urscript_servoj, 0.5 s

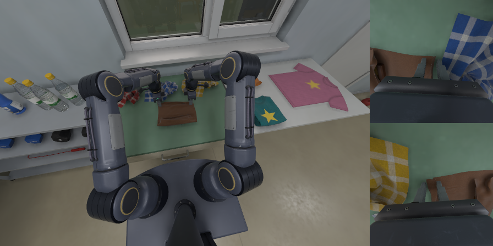R joints -8 54 -2 77 -22 53 -65, 570 -147 774, 0 0 -100, -100 9 0, 26. L joints -14 63 0 65 -23 59 -63, 592 62 773, 0 0 -100, 100 0 0, 26. Torso joints 435. Base. Head -10 60. Camera 39 -12 1432, 49 -9 -87, -18 -98 0
servoj([-0.1340, 0.9492, -0.0433, 1.3360, -0.3903, 0.9331, -1.1289]) # right
rq_move(195) # right
servoj([-0.2483, 1.0951, 0.0030, 1.1372, -0.4003, 1.0369, -1.0965]) # left
rq_move(195) # left
set_torso([0.435])
set_base([0.000, 0.000, 0.0000])
set_head([-0.1784, 1.0511])

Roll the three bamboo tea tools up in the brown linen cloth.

servoj([-0.1354, 0.9468, -0.0443, 1.3495, -0.3911, 0.9254, -1.1234]) # right
rq_move(228) # right
servoj([-0.2505, 1.0834, 0.0000, 1.1702, -0.4043, 1.0114, -1.0862]) # left
rq_move(227) # left
set_base([0.000, 0.000, -0.0005])
